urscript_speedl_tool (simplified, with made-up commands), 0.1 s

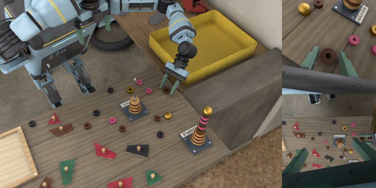R -165 659 819, 0 100 0, 74 0 67, 110. L 138 1014 850, -43 72 -54, -78 0 62, 50. Base. Camera 1033, 1 78 63, 100 -1 0

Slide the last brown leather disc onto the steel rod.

right: speedl(in_tool([0.000, 0.000, 0.000, 0.00, 0.00, 0.00]), a=5)
right: rq_move(0)
left: speedl(in_tool([0.000, 0.000, 0.000, 0.00, 0.00, 0.00]), a=5)
left: rq_move(189)
set_base([0.000, 0.000, 0.00])
